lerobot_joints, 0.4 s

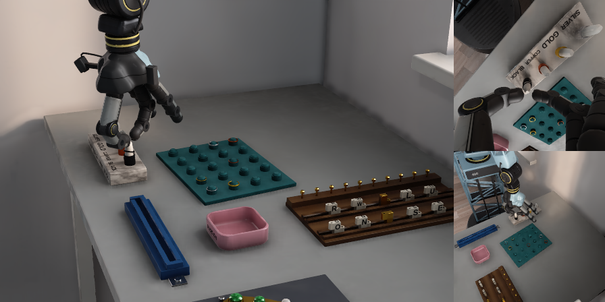R joints 6 26 19 140 -26 16 -14, 475 88 853, 3 3 -100, 63 78 4, 14, tips 0 -22 158, 30 118 162, 0 15 160, -30 118 162. Torso joints 484. Base. Camera 376 -1213 1390, 19 90 -40, 98 -21 0
{"j1.pos": 5.9, "j2.pos": 25.6, "j3.pos": 19.0, "j4.pos": 139.5, "j5.pos": -26.3, "j6.pos": 15.7, "j7.pos": -14.4, "grip.pos": 9, "thumb_x.pos": 0.0, "thumb_y.pos": -22.1, "thumb_z.pos": 158.3, "index_x.pos": 30.3, "index_y.pos": 118.0, "index_z.pos": 161.9, "middle_x.pos": 0.0, "middle_y.pos": 14.8, "middle_z.pos": 160.5, "ring_x.pos": -30.3, "ring_y.pos": 118.4, "ring_z.pos": 162.3, "t1.pos": 484.0, "forward.pos": 0.0, "left.pos": 0.0, "turn_left.pos": 0.0}

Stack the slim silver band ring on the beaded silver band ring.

{"j1.pos": 6.6, "j2.pos": 28.2, "j3.pos": 22.4, "j4.pos": 131.7, "j5.pos": -25.3, "j6.pos": 21.9, "j7.pos": -14.2, "grip.pos": 22, "thumb_x.pos": 0.0, "thumb_y.pos": -32.4, "thumb_z.pos": 157.9, "index_x.pos": 30.3, "index_y.pos": 123.2, "index_z.pos": 157.7, "middle_x.pos": 0.0, "middle_y.pos": 27.4, "middle_z.pos": 160.4, "ring_x.pos": -30.3, "ring_y.pos": 123.6, "ring_z.pos": 158.2, "t1.pos": 484.4, "forward.pos": 0.0, "left.pos": 0.0, "turn_left.pos": 0.0}
